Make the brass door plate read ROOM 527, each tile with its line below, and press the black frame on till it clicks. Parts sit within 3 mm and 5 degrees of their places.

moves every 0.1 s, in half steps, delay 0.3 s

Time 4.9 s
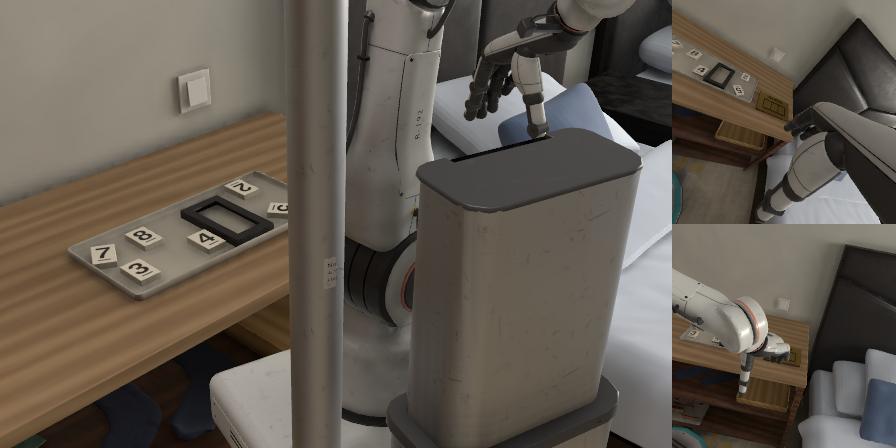C529 R569632572500600499450501587136t521485675i530648677m506649678r482650673l460647646e520545474

hold
B501497500
B504489500
R500500500 B507477500
B511465500
B514456499
B516448499
B518443500
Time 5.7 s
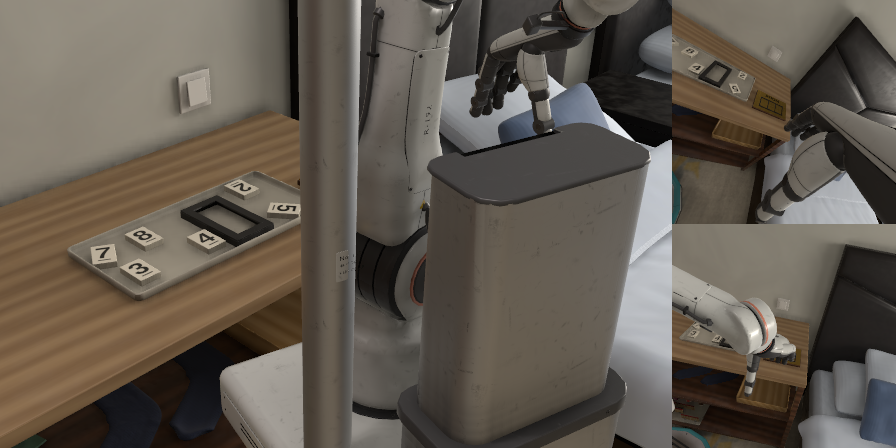C529 R575632578501600500450501587136t521484675i530648677m506649678r482650673l460647646e527545481

B519439500
B520438499
B520439499
B519442500
B517446500
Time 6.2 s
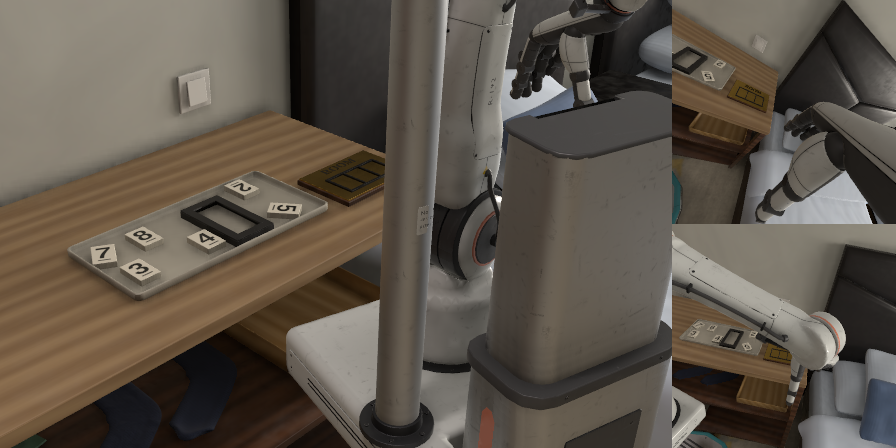C529 R598632603500600499451501587136t521484675i530648677m506649678r482650673l460647646e549545505

B514453500
B511463500
B509472500
B506483499
hold
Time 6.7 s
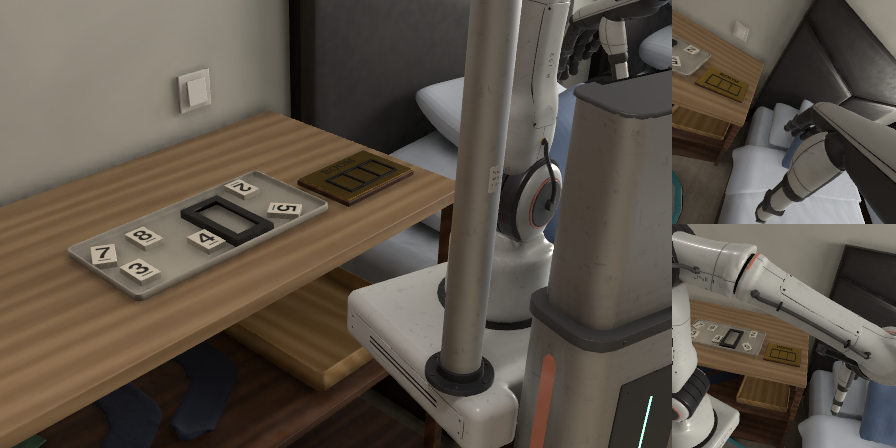C529 R617632624500600499451501587136t521484675i530648677m506649678r482650673l460647646e568545526

hold
B500500500
R500500500500500500500
Ri501500500m501500500r500482502l500495503
Ri503500500m502500500r500445491l503462510
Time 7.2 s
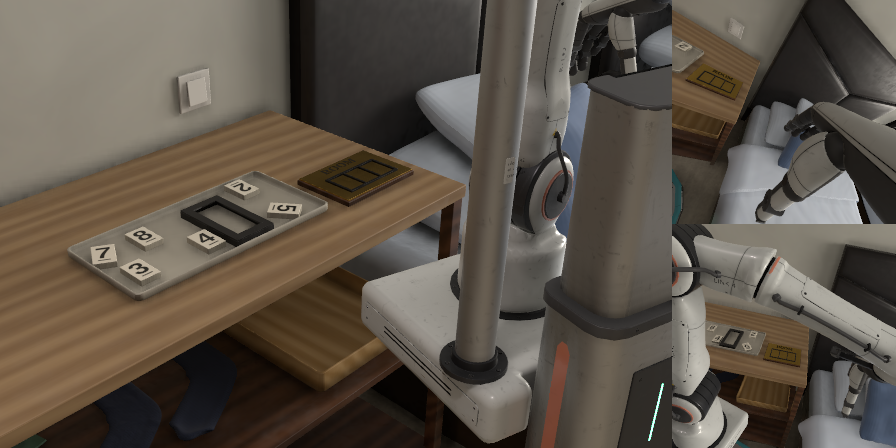C529 R620632627500600499451501587136t521484675i530648677m506649678r482650673l460647646e571545529

Ri503500500m503500500r502415453l509421491
Rr504433429l510418449
Rr502473441l505455435
Rr501495474l500493457
Rr501499495l500504485
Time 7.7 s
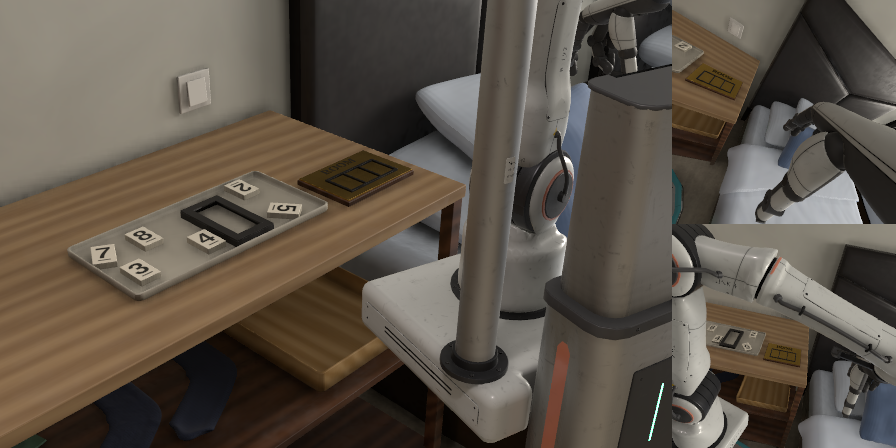C529 R620632627500600499451501587136t521484675i533648677m509649678r484561626l469563632e572545530

Rt500501500i501497501m500499500r501500494l501501493
R485500501t500506501i501490501m500493500r500501494
R467502503499498498500t500511501i500486501m500488500
R442504505497496499500t500515501i500489500m500488500
R420508508497494499500t500513500i500490499m500488500
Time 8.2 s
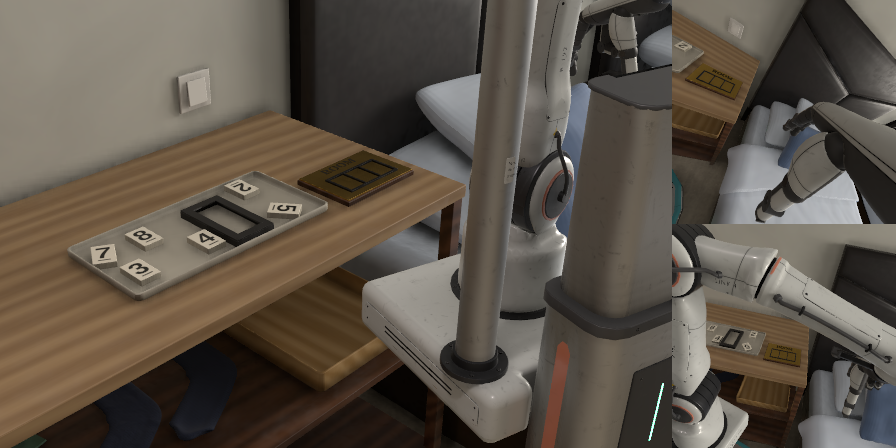C529 R619632627500600499451501587136t521487676i534643678m509647678r486557595l470556586e571545529

R404510509497494499500t500512500i500489500m500488500
R393510509500494500500t500513500i500489500m500488500
R387508509500494500500t500513500i500487500m500488500
R385510510500494500500t500511500i500489500m500488500
R385510510500494500500t500509500i500495500m500489500
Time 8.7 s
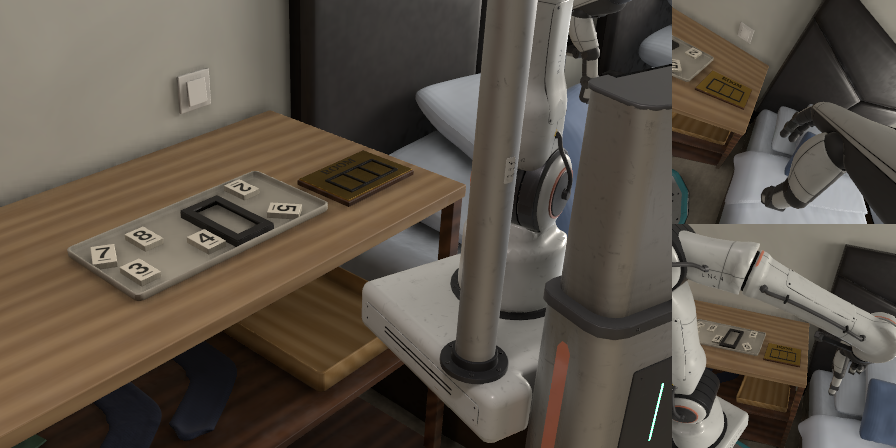C529 R598635629502600497447504584095t522508677i533623678m509626678r486557594l470556585e565545523

R389510508501494502500t500503500i500496500m500495500
R389508508501494502500t500502500m500497500
R386510507499494503500t500504500i500497500m500497500r500500499l500500499
R386510505499492503500t500499500i500499500m500499500l501500500
R387510505501492502500t500501500
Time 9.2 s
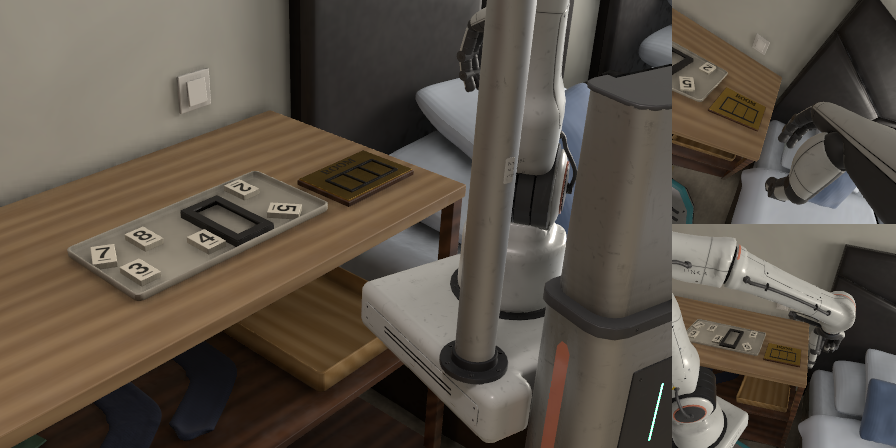C529 R571638632503600496443506582071t522520677i534612678m509612678r486557594l470556585e563545516

R387510503501494502500
R386510499500494500500
R387510498500494500500
R387510498501494502500
R389510496499494503500
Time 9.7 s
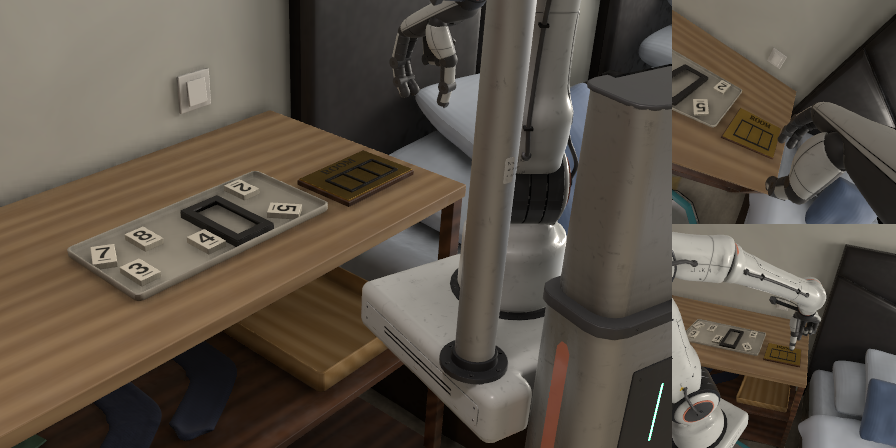C529 R537641633505600494437508577067t522522677i533610678m509611678r486557594l470556585e567545516

R388510494499494503500
R388510494501494502500
R387510492501494502500
R387510490499494503500
R389510489499494503500
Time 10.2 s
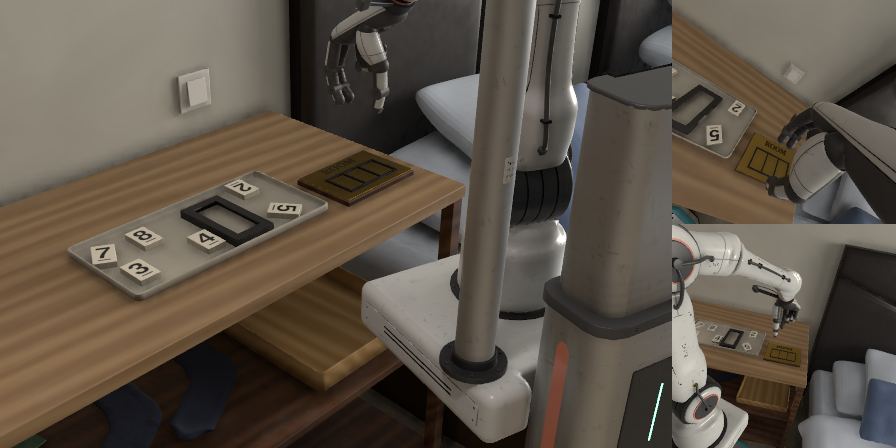C529 R510643631507600493433510574067t522522677i533610678m509611678r486557594l470556585e567545523

R389510491501494502500
R389512491501494502500
R397512491499494503500
R410510490499494503500
R432506493
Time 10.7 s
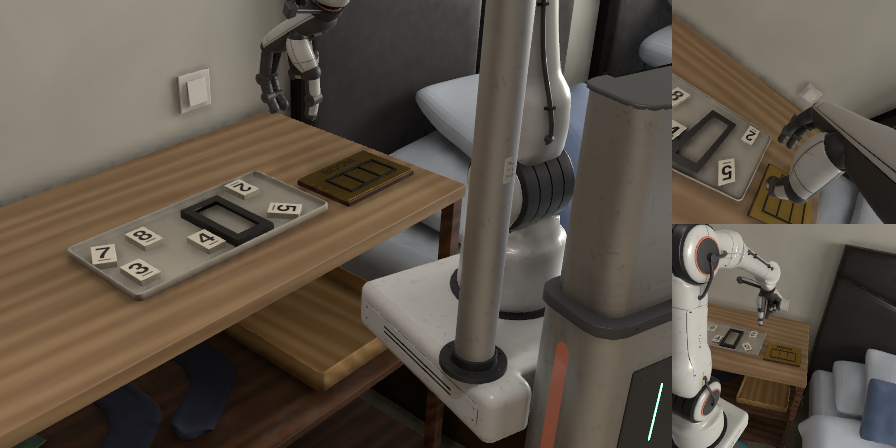C529 R476647629509599493429511570067t522522677i533610678m509611678r486557594l470556585e557546537

R453504497501498504500
R476502498501498504500
hold
R502498499
R503498501
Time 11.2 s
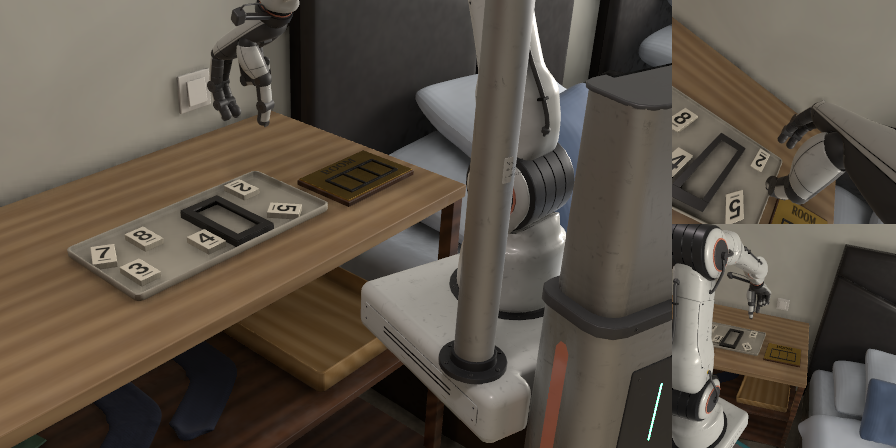C529 R459649627509599493427511567067t522522677i533610678m509611678r486557594l470556585e549548543

hold
R502504499
R502514499e500516500
R502528499e500532500
R504542499e500542500
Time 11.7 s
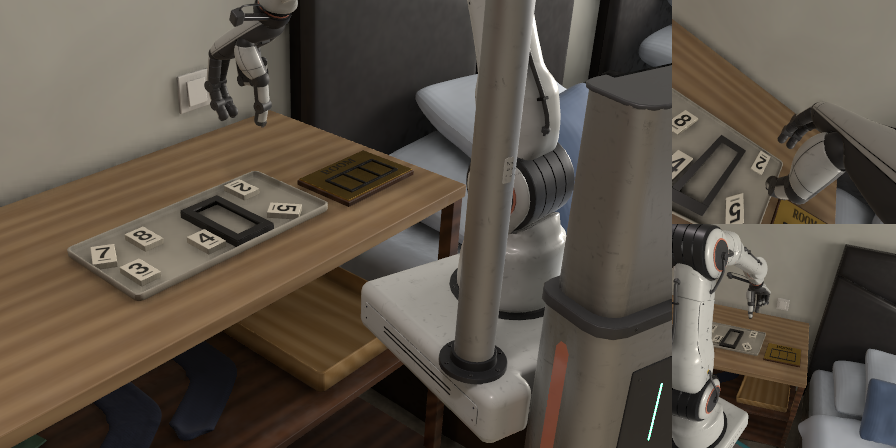C529 R459649627508599493426510567067t522522677i533610678m509611678r486557594l470556585e549548543

R504550499e499542503
R502546499e499542503
R502538499e500540500
R502536499e500540500
R502538499e500540500
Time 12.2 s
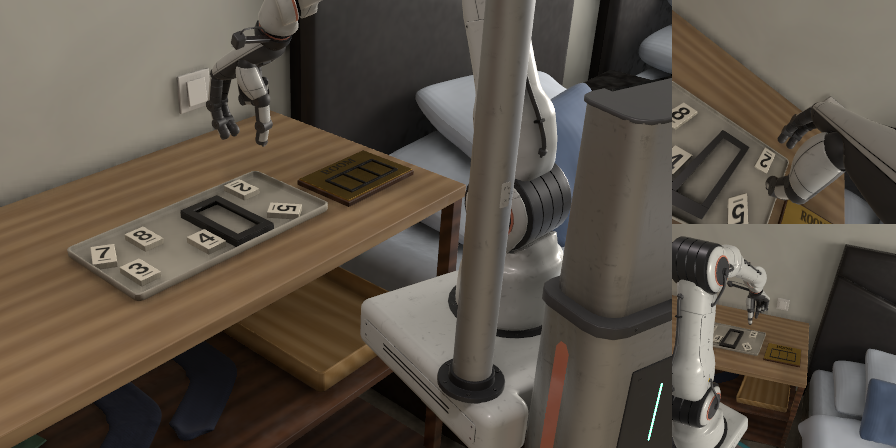C529 R459660627508599493426511567067t522522677i533610678m509611678r486557594l470556585e549556543

R502536499e500540500
R502538499e500540500
R502536499e500540500
R502538499e500540500
R502536499e500540500
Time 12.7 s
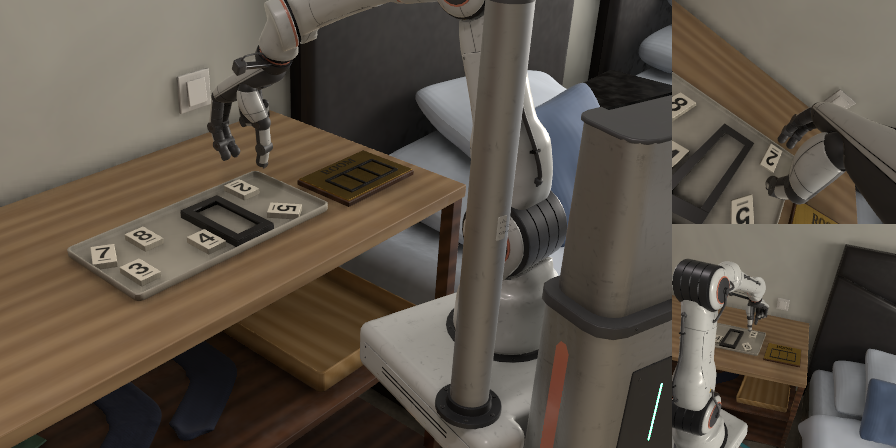C529 R459671627508599493426510567067t522522677i533610678m509611678r486557594l470556585e549570543

R504534499e502540499
R502522499e503538497
R502510499
hold
hold
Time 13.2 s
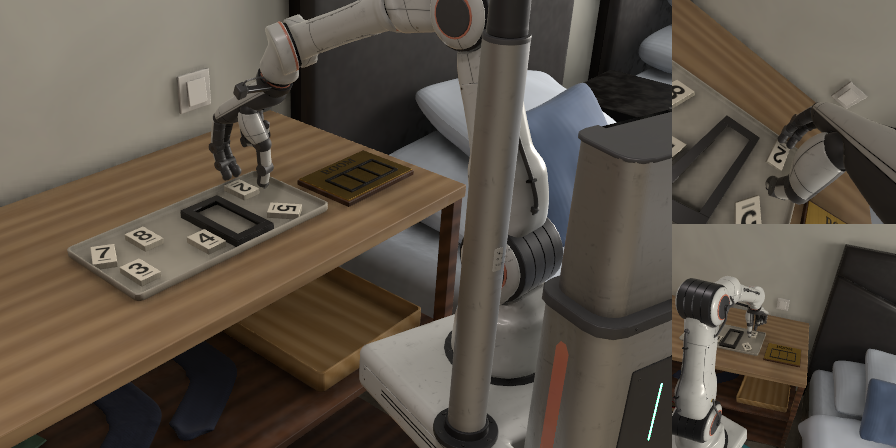C529 R459681627508599493426510567067t522522677i533610678m509611678r486557594l470556585e549578543

hold
hold
hold
hold
hold
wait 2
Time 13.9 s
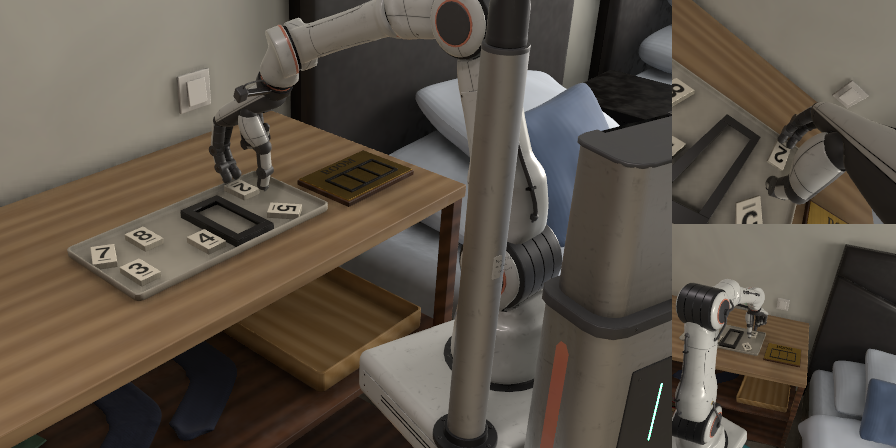C529 R459681627508599493426510567067t522522677i533610678m509611678r486557594l470556585e549581543

R504496499
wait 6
R502504506
R502508512
R501510510
R503510503
R507506496
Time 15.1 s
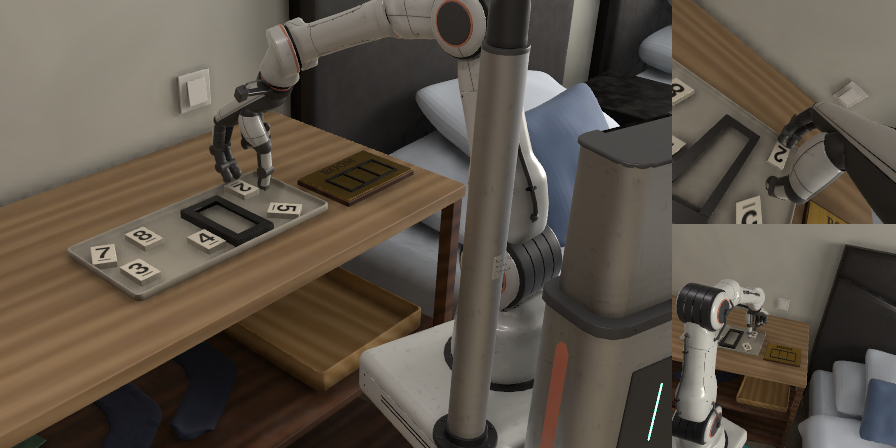C529 R459681628508599493426510567067t522522677i533610678m509611678r486557594l470556585e549581543

R514504491
R518502485
R521502482m500499500
R521502482
R520502485m501499500
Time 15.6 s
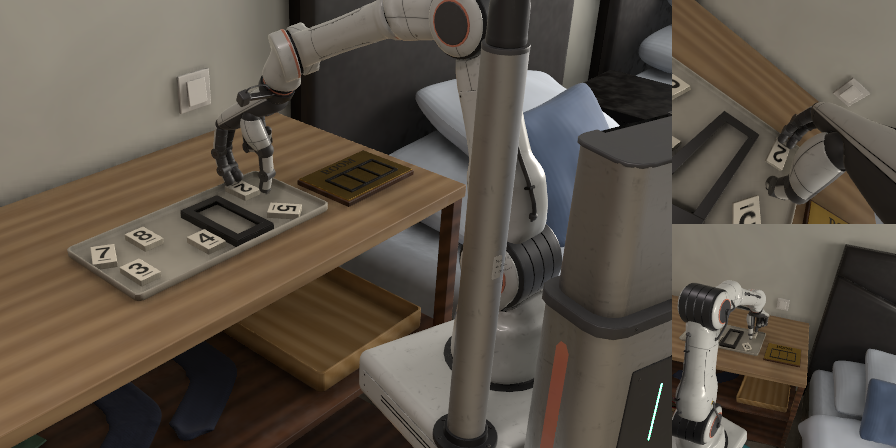C529 R460683628507600493426510567067t522522677i534611678m509611678r486557594l470556585e549581544

R515502489
R510500492
R501494497503500501500
R495490504506500504500m499500500
R485496511510500509500
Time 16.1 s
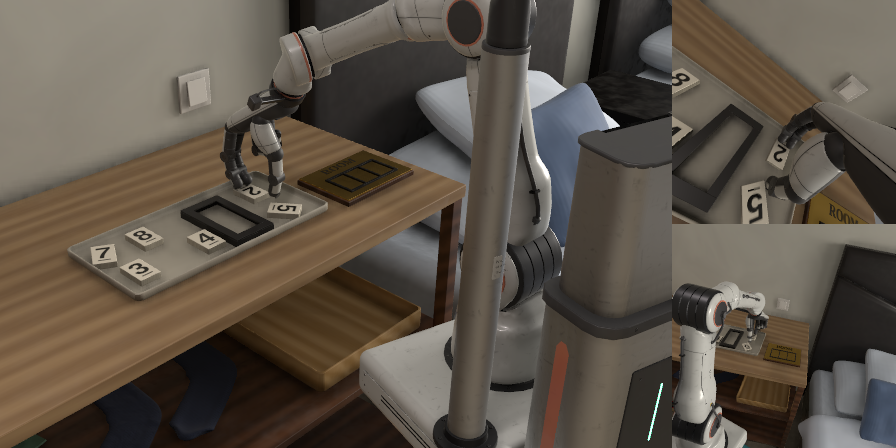C529 R465684625507600494426509567067t522522677i534611678m509610678r486557594l470556585e553580539

R481504517510500511500
R487506511
hold
R500498500
hold
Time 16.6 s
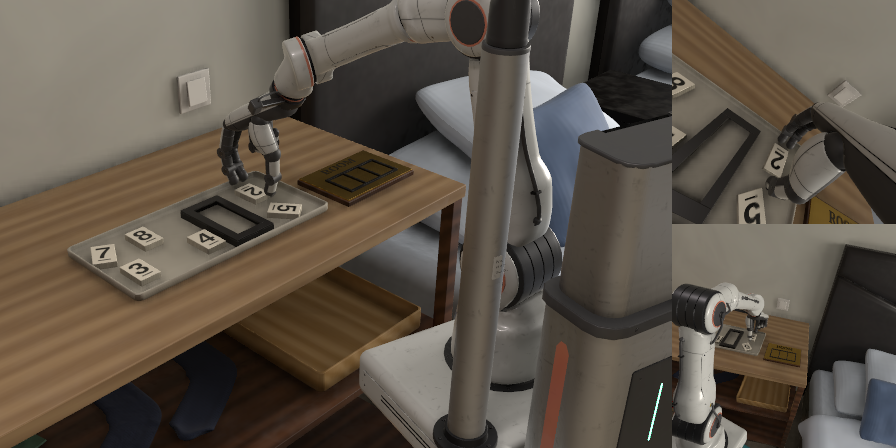C529 R461684627501600500426501567067t522522677i534610678m509610678r486557594l470556585e553580539

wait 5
R504500501
R505502502501498502500
R505504502
R503508501500498500500
R502510499
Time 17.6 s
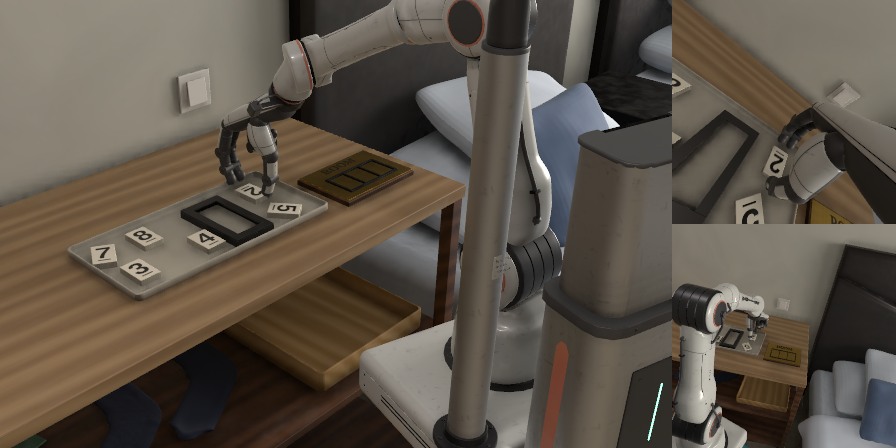C529 R461684628500600500426500567067t522522677i534610678m509610678r486557594l470556585e553580540

R502508499
R502508499
R502508499
R502510499
R502510499
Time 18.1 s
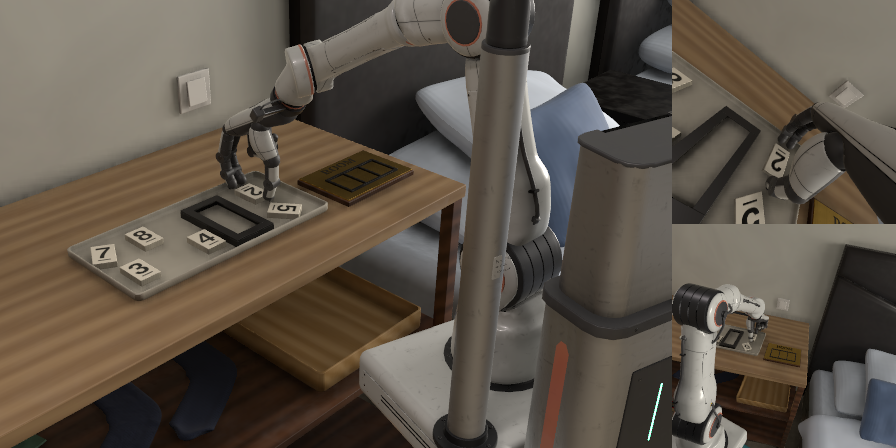C529 R461687628500600500425500566067t522522677i534610678m509610678r486557594l470556585e552580541

R502498499
Rm501501500
hold
hold
hold
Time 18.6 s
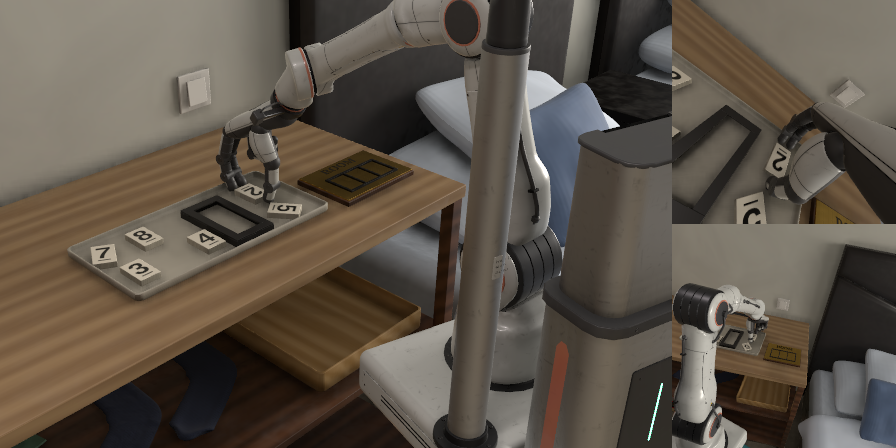C529 R461687628500600500425500566067t522522677i533610678m509610678r486557594l470556585e552580541

hold
R501502497
R503504497t500503500i500497500m499497500
R504504499t500508500i500492500m499492500
Rt500501500i500499500m499500500
Rt500505500i500498500m500499500r500500499l500500499
Rt500510499i500497499m500497499r500500496l500500496
Rt500511499i500495500m500495499l501500496
R502502499m500496499r500500496l501501496
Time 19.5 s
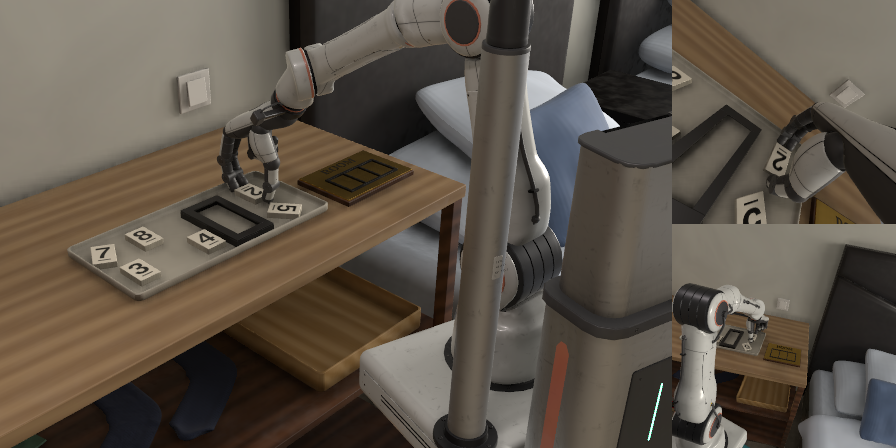C529 R461688628500600500425500566059t522525677i534606678m508606678r486557594l470556585e552580541

R500488500t501510498i499495499m500496499r500500496l501501496
R502470499500502500500t501510498i499495499m500495499r500501496
R509448501500512500500r500501496l500501497
R516440503500526500500t501510499r500501496l500501497
R523462505500536500500
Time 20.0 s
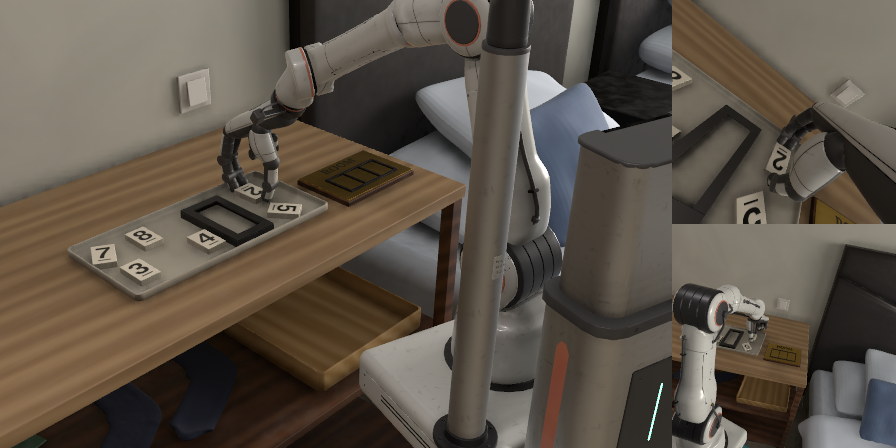C529 R461686628500600500425500566055t521528676i533605678m509605677r486557587l470557578e553580540

R528486507499542498500r499501497l500501497
R530500509499548498500
R533498510501552497500r500502498l500501498
R533500510501554497500
R535500511501558497500r500502499
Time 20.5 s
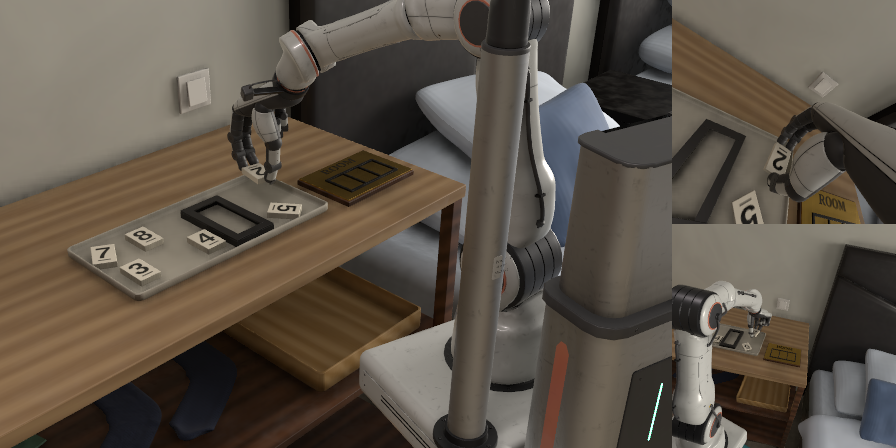C529 R467677630500600499448500585055t521528677i533605678m509605677r486558582l469558574e556578535

R535502511499558498500
R537502511499560498500r499502499
R537502511501560496500
R535502511501558496500
R535502511499558496500
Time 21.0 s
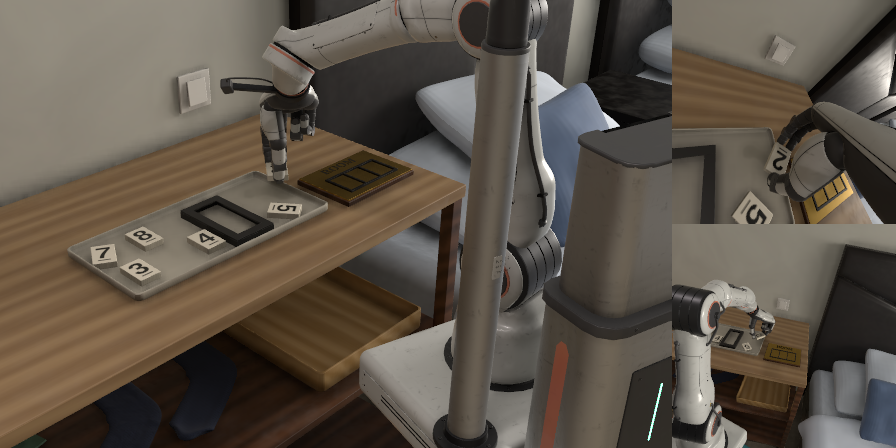C529 R475677633499600500492500600055t522528677i533605678m509605677r486560580l469559572e555579535

R535502511499558496500
R535502511499558496500
R535502511499558496500
R536502513499558498500
R536502513499558498500
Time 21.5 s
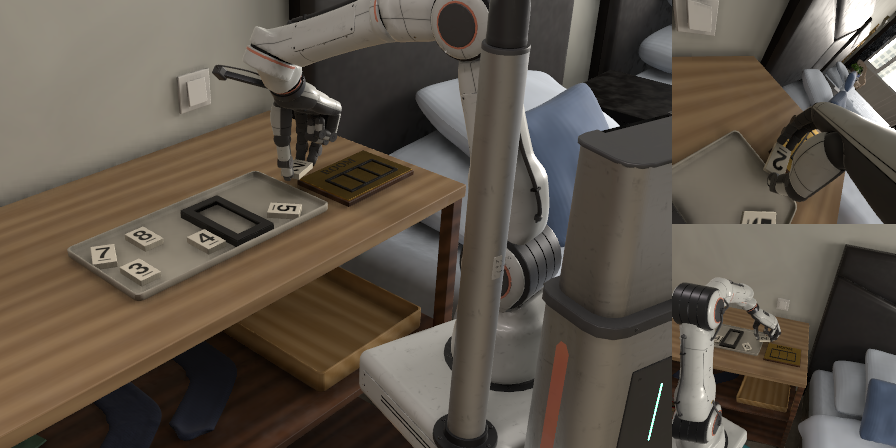C529 R485677636499600500551500586055t522528677i533605678m509605677r486561580l469559572e547581542

R537502511497558497500
R537502511497560497500
R535502511499560498500
R535502511499558498500
R538502512497558499500
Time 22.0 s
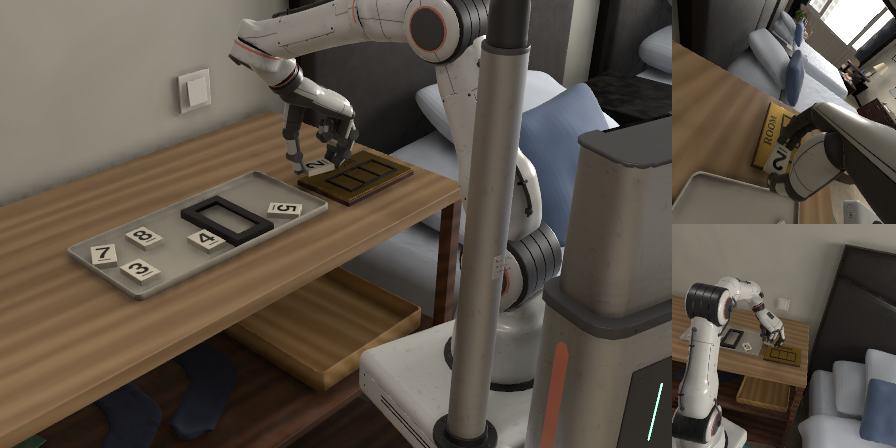C529 R494678639499600500586500552055t522528677i533605678m509605677r486561580l469559572e540585550

R538502512497558499500
R537500511497558499500
R535500511497558499500
R536502513499558498500
R535502511499556498500
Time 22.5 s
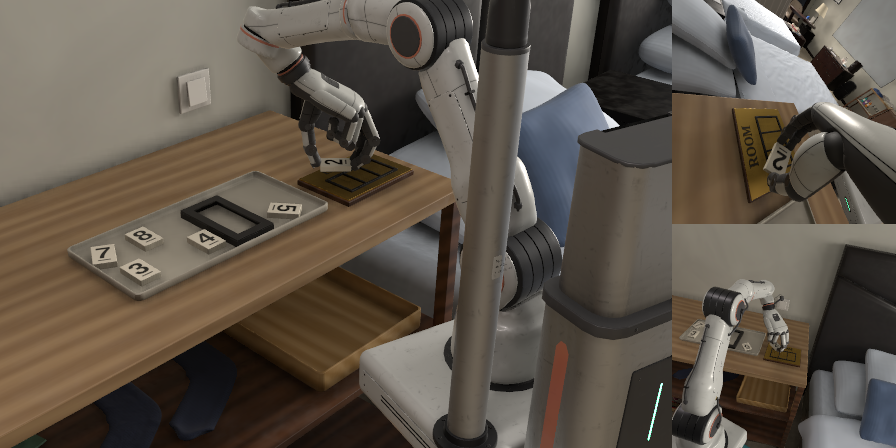C529 R504678643500600500600500493055t522528677i533605678m509605677r486561580l469559572e535593564

R535502509498552501500
R529502509498544501500
R523508507500534500500
R516512503500522500500
R509514501500512500500
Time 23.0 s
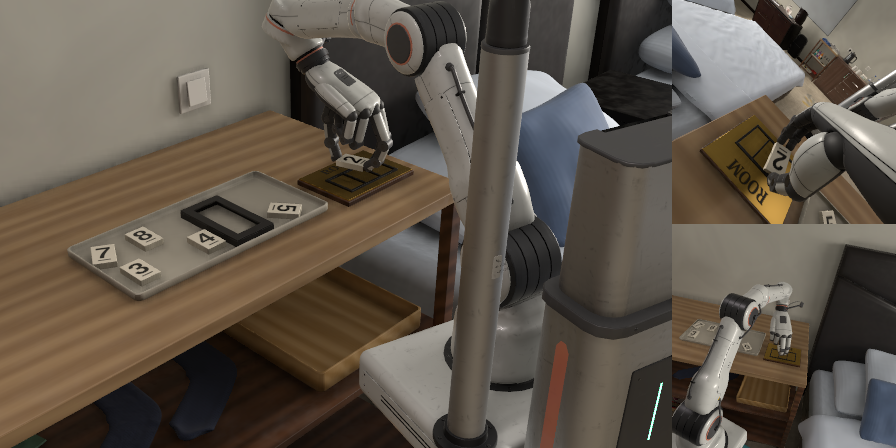C529 R512678646500600500586500448055t522528677i533605678m509605677r486561580l469559572e536598573

R504514499
R502510499
R501504497
hold
hold
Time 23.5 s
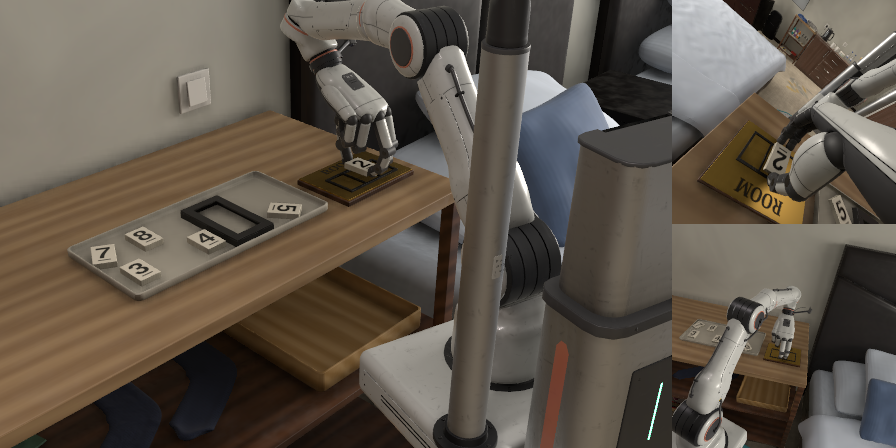C529 R516682647500600500574500433055t522528677i533605678m509605677r486561580l469559572e537601577

hold
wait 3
R500500500502502489500
R499502498504502480500
R497506497504500480500
R499504496504500486500
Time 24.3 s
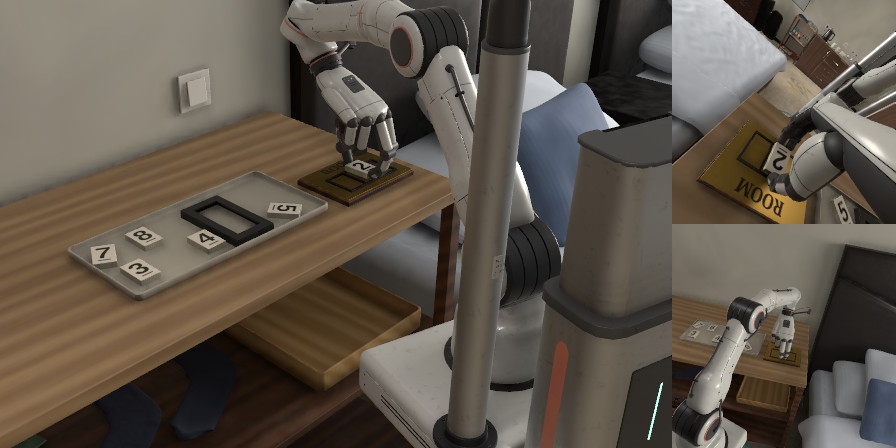C529 R516682647501600500574499433055t522528677i533605678m509605677r486561580l469559572e536601578

R499502498502500493500
R499500503
R499500503
R498500501501500502500
R501500497504500505500
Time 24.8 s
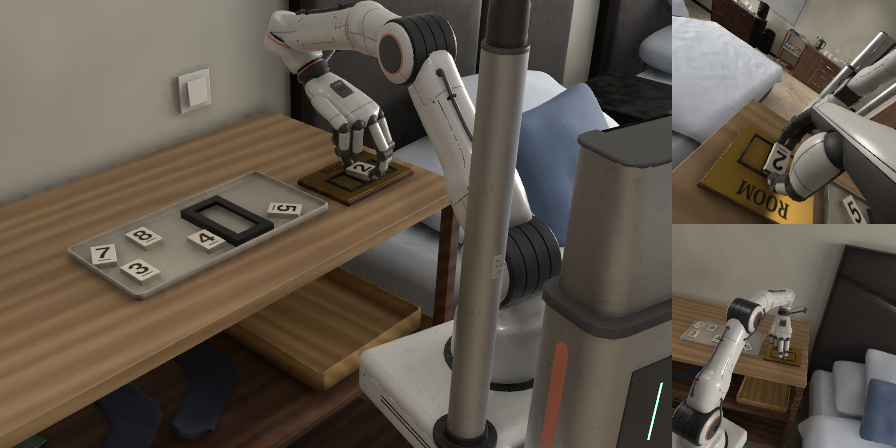C529 R516684647514599503573492432055t522528677i533605678m509605677r486561580l469559572e533604579

R505500496506500506500
R505500496507500508500
R503500497506500506500
R502500495
R501498496501500502500
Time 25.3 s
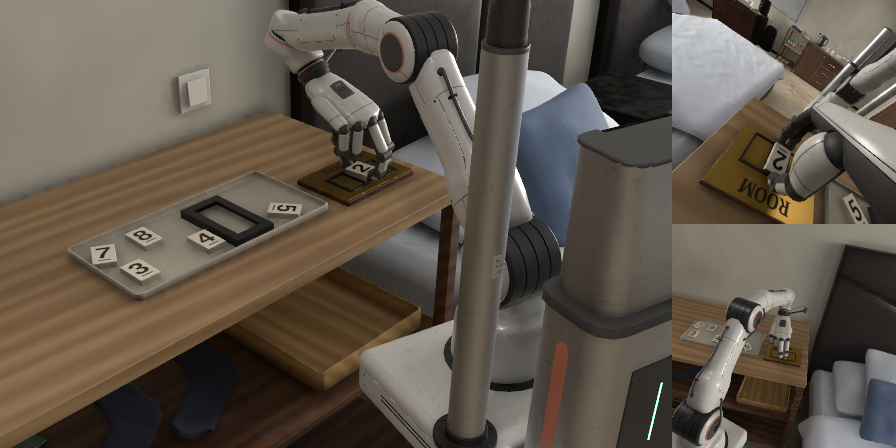C529 R515684647511599506573495432055t522528677i533605678m509605677r486561580l469559572e534602577

R499498496499500503500
R501498496497500503500
R502500499493500504500
R505500502490500508500
R505500502491500510500
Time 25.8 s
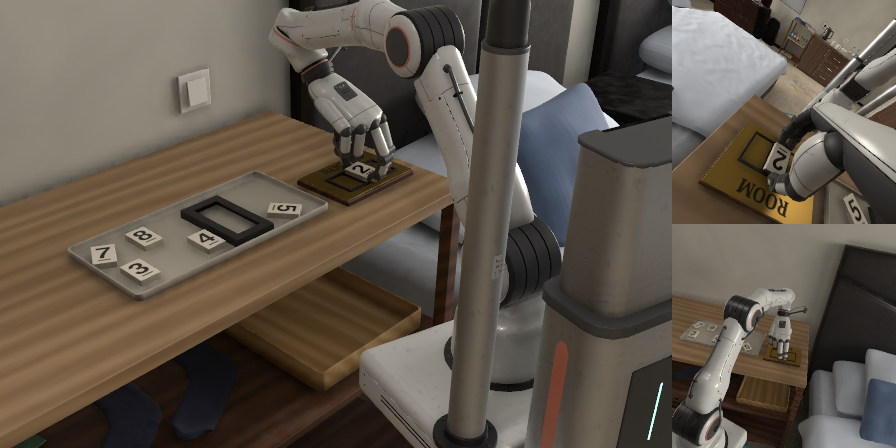C529 R515684647508599508574500432055t522528677i533605678m509605678r486561580l469559572e536600575

R505500502492500509500t500508499i500496500m500497500
Rt500503500i500499500m500499500
Rt500499500i500501500m500501500
R499498498500500500500t500499500i500501500m500501500
Rt500498500i500502500m500502500
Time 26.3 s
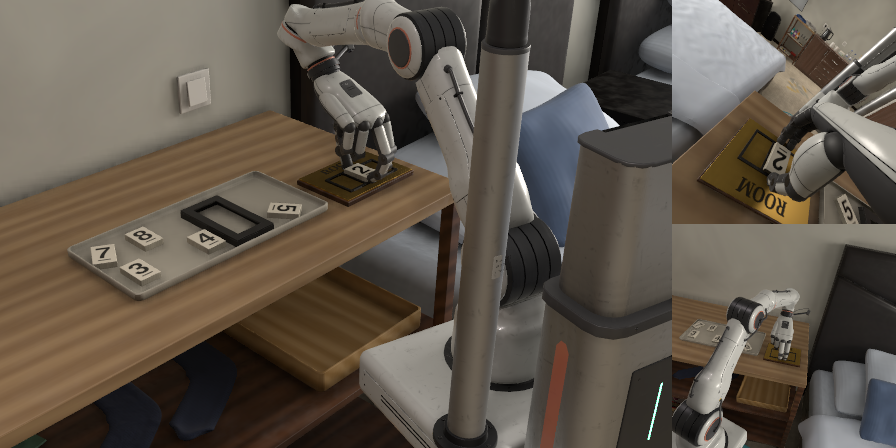C529 R515685647501600501574499432056t522528677i533605678m509605678r486561580l469559572e537601578

Rt500498500i500502500m500502500
Rt500496500i500503500m500503500
Rt500497500
Rr500497504l501498505
Rr500498504l500498504
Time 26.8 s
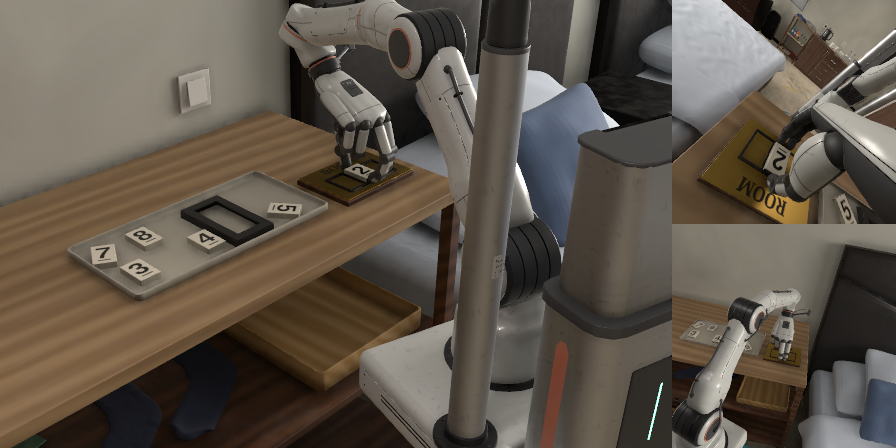C529 R515684647501600500574499432061t521525677i534608678m509608678r486561580l469559572e537602578

Rr501497509l500498508
Rr500499507l501499506
Rr500500505l501500504
Rr500500503l501500502
Rr500500503l500500502
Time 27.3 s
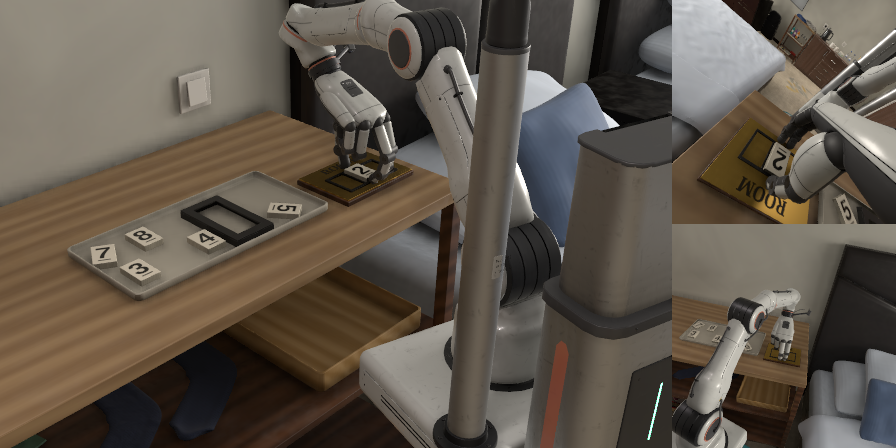C529 R515685647501600500574499432065t521523677i534610678m509610678r486558587l469556579e537602578

R502496499
R502482499501500502500r500499502l501499502
R501464496501498504500t500499500i500501500m500501500l501499501
R485448482504492505500
R466448463504482505500
